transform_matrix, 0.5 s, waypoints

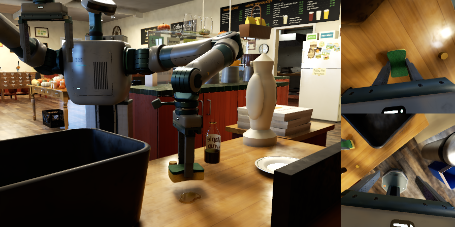R 523 5 1142, 0 0 -100, 0 -100 0, 128. L 609 446 820, 0 -1 -100, -95 -33 1, 51. Camera 1407 471 1115, -98 -8 -16, -8 100 0
right matrix: 1.000 0.000 -0.003 0.523 0.000 -1.000 -0.003 0.005 -0.003 0.003 -1.000 1.142; gripper: 0.128
left matrix: 0.327 -0.945 -0.005 0.609 -0.945 -0.327 -0.006 0.446 0.004 0.007 -1.000 0.820; gripper: 0.051

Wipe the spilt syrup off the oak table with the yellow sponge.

right matrix: 1.000 0.000 -0.002 0.523 0.000 -1.000 -0.001 0.005 -0.002 0.001 -1.000 1.143
left matrix: 0.496 -0.868 -0.001 0.666 -0.868 -0.496 -0.005 0.455 0.004 0.003 -1.000 0.816; gripper: 0.049
